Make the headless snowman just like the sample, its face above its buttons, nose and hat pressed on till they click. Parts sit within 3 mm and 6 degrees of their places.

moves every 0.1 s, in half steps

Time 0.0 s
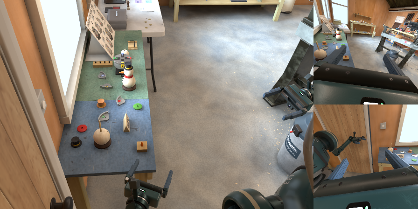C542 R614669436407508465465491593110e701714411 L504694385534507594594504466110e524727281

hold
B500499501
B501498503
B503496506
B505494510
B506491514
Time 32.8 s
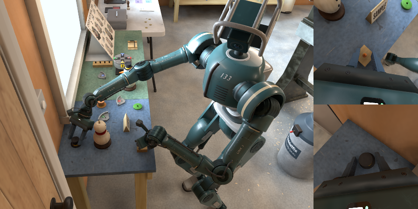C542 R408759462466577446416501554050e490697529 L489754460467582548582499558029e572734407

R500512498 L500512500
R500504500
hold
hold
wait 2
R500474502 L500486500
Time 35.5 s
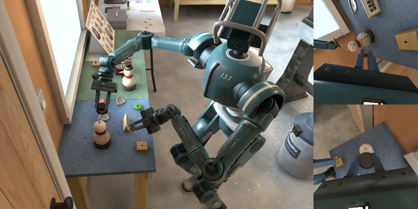C542 R443717477488576437402500518036e491680574 L476732464415551507535567434012e560716397

L491486509484510520500
L495494505491506509500
hold
hold
hold
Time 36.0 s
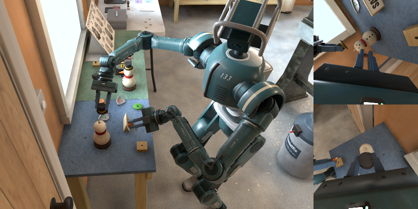C542 R443717477488576437402500518036e491680574 L475730466411544508525564428012e560716396

R496502470
R490504443
R490508439
R492510453
R496514472
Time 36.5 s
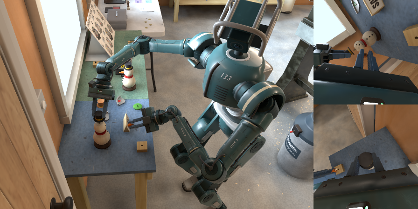C542 R441719465489577437402500518036e487681564 L475730466411544508526564428012e560716396

R498520488
R499522496
R500522498
R500520500
R500518500
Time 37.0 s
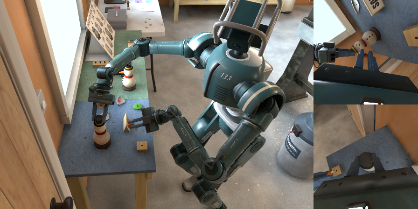C542 R441724464488576436402500518036e487683563 L475730466411544508525564428012e560716396

R500516500
R500522500500500500500
R500522500
R500524500
hold
hold
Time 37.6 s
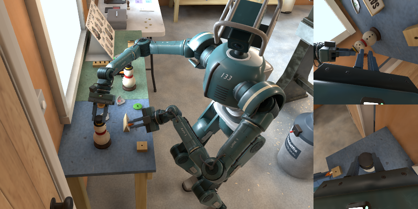C542 R441724464487575435402500519036e488684563 L475730466410544508525564428012e560716396

L467502510502500498500
L438502522501502496500e460484532
L433500525e458482536
L446500517500500500500e468486530
L461500511
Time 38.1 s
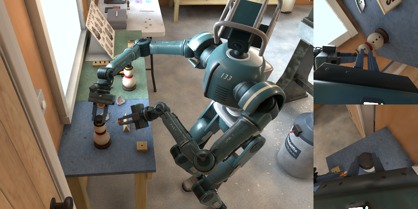C542 R441724464487575435402500519036e488684563 L462730471411545508526564428012e552713403

L474502505498500502500
L484502502
L490502501500500502500
hold
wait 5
L496502499
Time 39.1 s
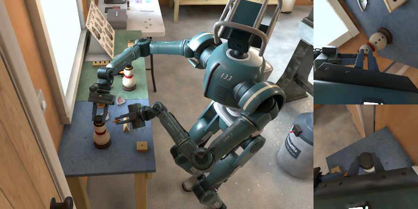C542 R441724464487575435402500519036e488684563 L459729472410544508525565428012e551713406

L496504499
hold
hold
hold
L484516500
L470528502500500498500
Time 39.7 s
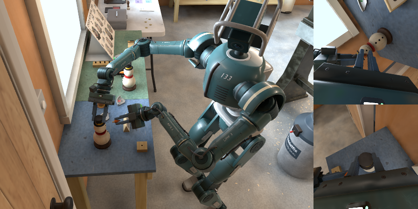C542 R441724464487575435402500519036e488684563 L458731471410544508525565428012e551713406

L468530502
L472524500
L477514497
L481506494
L483502494502500498500
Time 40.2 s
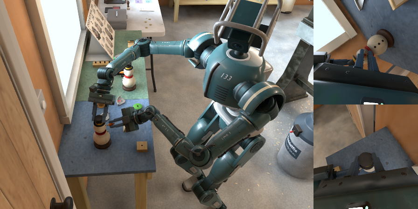C542 R441724464487575435402500519036e488684563 L451736471411544508525564428012e549714410

L485502494
L489502495
L491502495
hold
hold
hold
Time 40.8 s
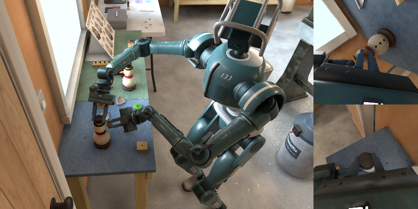C542 R441724464487575435402500519036e488684563 L450736471411545508526564428012e548713410

L493502495502502498500
L491502493501504494500
L487500492501504494500e491480491
L485502490501502496500
L482502486
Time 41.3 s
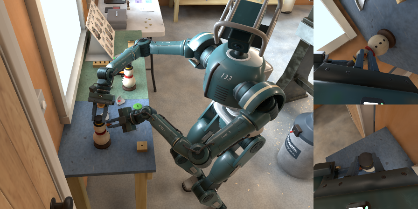C542 R440724463487575435402499519036e488684563 L449735471413548512526565428012e547710409

L482502486
L485502490
hold
L487502490
L487502490
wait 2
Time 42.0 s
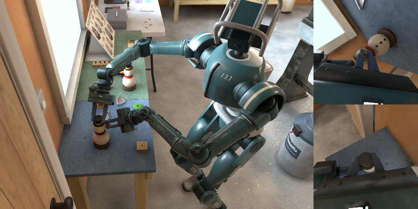C542 R440724463487575435402499519036e488684563 L448735470414549513526565428012e547710409

L493502493
L497502494
L499502496
L500502498
L500502498
L502502500
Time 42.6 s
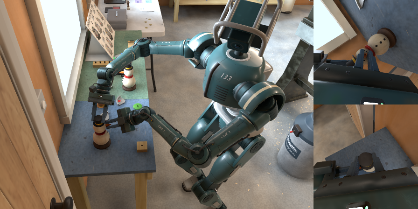C542 R440724463487575435402499519036e487684563 L448735470413548512526564428012e547710409

hold
hold
hold
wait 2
R504518503 L500502498500500500524
R504512503 L500502500
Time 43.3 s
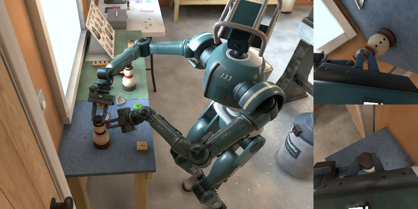C542 R440724463487575435402499519036e488684563 L448735470413548512526564428016e547710409

R504508501 L502500502
R504506501504500497530 L509500505
R504504501 L523500507
R502498502 L536500509
R501488506 L549498506e518508482
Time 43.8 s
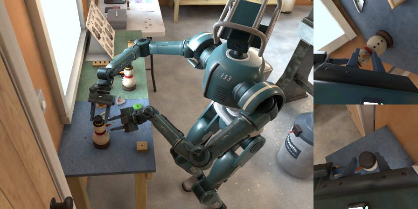C542 R441725464488576436402500519059e487684563 L453735471413548512526564428036e549712408

R502478514 L558496496e522506471
R503464526 L566494481
R503452538 L571490469
R497444555 L570488463
R493440570 L566490463e542498452
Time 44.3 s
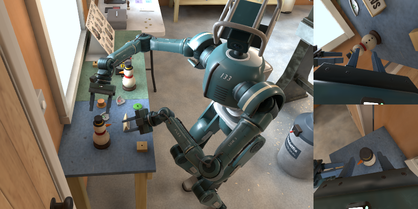C542 R441714472487576436402500519066e489680570 L470733466413548512526565428036e558715396

R490442576 L549492471
R490446574 L532494482
R491458558 L515498490
R493472539
R496488519 L500500500
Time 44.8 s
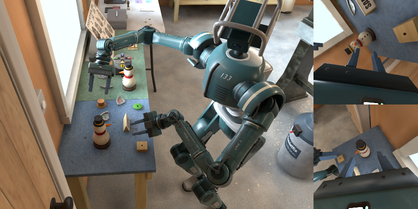C542 R439702489488576436402500519066e493675580 L478732461413548512526565428036e564714390

R499498506
hold
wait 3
L502500502
hold
hold
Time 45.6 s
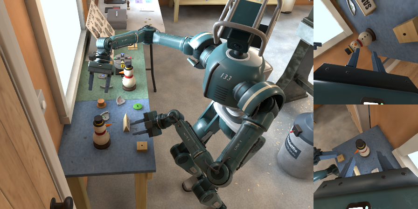C542 R439701489488576436402500519066e493675580 L479732461413548512526565428036e564714391

L500500500
hold
hold
hold
hold
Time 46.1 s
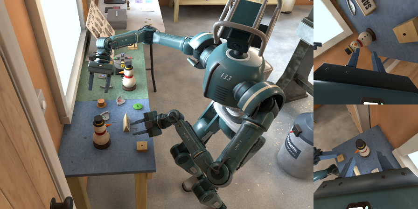C542 R439701489488576436402500519066e493675580 L479732461413548512526565428036e564714391

hold
hold
hold
hold
hold
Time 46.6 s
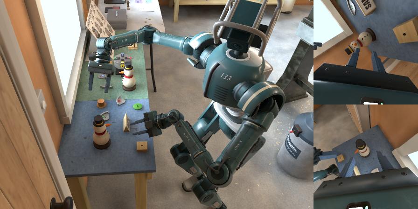C542 R439701489488576436402500519066e493675580 L479732461413548512526565428036e564714391

done
